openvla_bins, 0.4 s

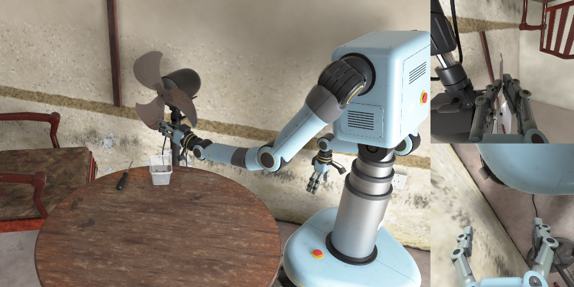R 459 193 1990, -5 86 51, -65 36 -67, 104. L -216 -80 1790, -76 -45 47, -61 24 -76, 2. Camera 1463, 5 -86 -51

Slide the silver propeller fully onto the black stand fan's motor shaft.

128 128 128 128 128 128 255 131 126 131 128 128 128 0
